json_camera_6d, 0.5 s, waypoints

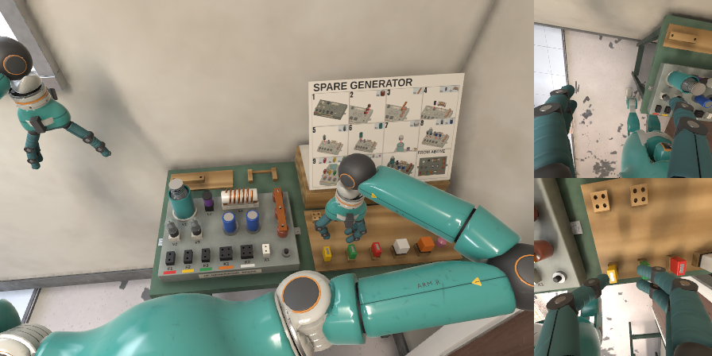R 178 142 804, 1 66 75, 100 -1 0, 37, tips 0 -28 145, 12 27 147, -12 26 147. L -447 -51 730, 1 66 75, 98 -14 11, 126, tips 0 75 145, 12 -74 147, -12 -74 147. Base. Camera 1621, -1 -66 -75
{"right": {"position": [0.178, 0.142, 0.804], "rotation": [-0.009, -0.752, 0.659, 1.000, -0.013, -0.002], "gripper": 0.037, "thumb": [0.000, -0.028, 0.145], "index": [0.012, 0.027, 0.147], "middle": [-0.012, 0.026, 0.147]}, "left": {"position": [-0.447, -0.051, 0.730], "rotation": [-0.181, -0.737, 0.651, 0.983, -0.142, 0.113], "gripper": 0.126, "thumb": [0.000, 0.075, 0.145], "index": [0.012, -0.074, 0.147], "middle": [-0.012, -0.074, 0.147]}, "base": [0.000, 0.000, 0.000]}

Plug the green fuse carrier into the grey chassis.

{"right": {"position": [0.223, 0.169, 0.817], "rotation": [-0.095, -0.748, 0.656, 0.995, -0.075, 0.059], "gripper": 0.038, "thumb": [0.000, -0.027, 0.145], "index": [0.012, 0.026, 0.147], "middle": [-0.012, 0.027, 0.147]}, "left": {"position": [-0.447, -0.051, 0.730], "rotation": [-0.181, -0.737, 0.651, 0.983, -0.142, 0.113], "gripper": 0.126, "thumb": [0.000, 0.075, 0.145], "index": [0.012, -0.074, 0.147], "middle": [-0.012, -0.074, 0.147]}, "base": [0.000, 0.000, 0.000]}
